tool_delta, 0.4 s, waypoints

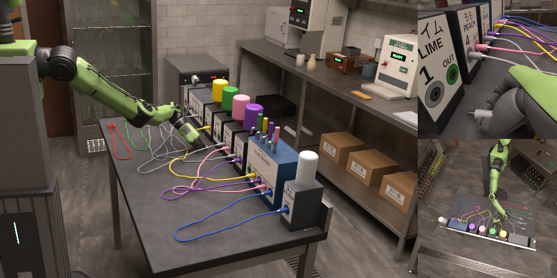R 7 827 1677, 55 81 20, 35 -1 -94, 3, tips 16 34 124, 16 60 125, 7 44 67, -10 41 58. Base. Camera 845, 2 42 91, 100 -4 0

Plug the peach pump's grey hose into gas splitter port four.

R536488440505516491497t500510497i501491497m500501496r500501498 B500500500
